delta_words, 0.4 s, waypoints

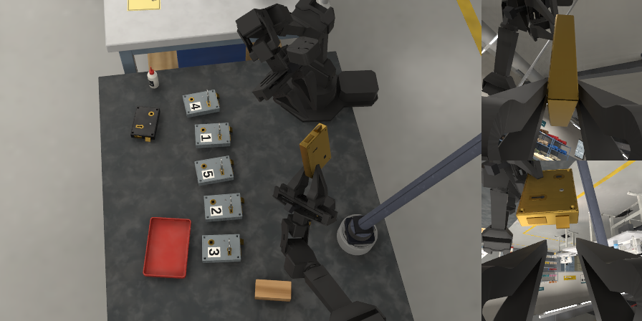R 152 913 595, 58 62 -53, 65 4 76, 26. L 174 1039 531, 16 -78 61, 73 -33 -60, 20. Camera 1400, 2 89 46, 100 -2 0

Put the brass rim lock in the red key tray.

L left 9 up 4 near 16 tipaway 5 ccw 8 tipleft 9 close 10
